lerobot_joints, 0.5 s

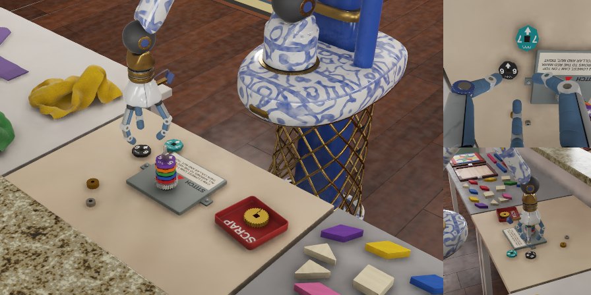R joints 14 35 -4 113 5 31 -82, 467 -123 75, 1 0 -100, 49 87 1, 59, tips 0 -37 146, 33 19 146, -33 19 147. Torso joints 489. Base. Camera 1387 925 980, -62 -54 -56, -66 75 2
{"j1.pos": 13.6, "j2.pos": 35.3, "j3.pos": -4.2, "j4.pos": 113.3, "j5.pos": 5.2, "j6.pos": 31.3, "j7.pos": -82.2, "grip.pos": 42, "thumb_x.pos": 0.0, "thumb_y.pos": -37.5, "thumb_z.pos": 146.4, "index_x.pos": 32.5, "index_y.pos": 18.6, "index_z.pos": 146.5, "middle_x.pos": -32.6, "middle_y.pos": 18.8, "middle_z.pos": 146.5, "t1.pos": 488.7, "forward.pos": 0.0, "left.pos": 0.0, "turn_left.pos": 0.0}

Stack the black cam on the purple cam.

{"j1.pos": 15.7, "j2.pos": 40.6, "j3.pos": -5.2, "j4.pos": 113.6, "j5.pos": 8.1, "j6.pos": 25.4, "j7.pos": -87.2, "grip.pos": 42, "thumb_x.pos": 0.0, "thumb_y.pos": -37.6, "thumb_z.pos": 146.4, "index_x.pos": 32.7, "index_y.pos": 18.6, "index_z.pos": 146.4, "middle_x.pos": -32.1, "middle_y.pos": 19.2, "middle_z.pos": 146.5, "t1.pos": 488.4, "forward.pos": -0.1, "left.pos": 0.0, "turn_left.pos": 0.0}
